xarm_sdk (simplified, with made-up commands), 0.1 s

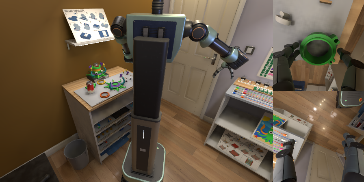R 424 -592 1077, 0 0 -100, 0 100 0, 126, tips 0 -75 146, 12 74 147, -12 74 147. L 563 207 900, 0 0 -100, 91 -41 0, 103, tips 0 61 146, 12 -60 147, -12 -60 146. Base. Camera -841 -108 1625, 82 20 -54, 25 -97 1
right.set_servo_cartesian([424.3, -592.1, 1077.4, 179.9, -0.1, -180.0])
right.set_gripper_position(850)
right.move_thumb(0.0, -74.9, 145.6)
right.move_index(11.5, 73.6, 146.7)
right.move_middle(-11.5, 73.6, 146.7)
left.set_servo_cartesian([562.8, 207.2, 899.9, -179.9, 0.1, 65.6])
left.set_gripper_position(697)
left.move_thumb(0.0, 61.0, 145.6)
left.move_index(11.5, -59.6, 146.5)
left.move_middle(-11.5, -59.6, 146.4)
base.move(0.0, 0.0, 0.0)

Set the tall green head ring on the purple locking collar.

right.set_servo_cartesian([424.6, -592.2, 1077.2, 179.9, -0.2, -180.0])
left.set_servo_cartesian([562.7, 207.4, 899.7, -179.9, 0.1, 65.6])
left.set_gripper_position(646)
left.move_thumb(0.0, 54.0, 145.6)
left.move_index(11.5, -54.6, 146.5)
left.move_middle(-11.5, -53.6, 146.4)
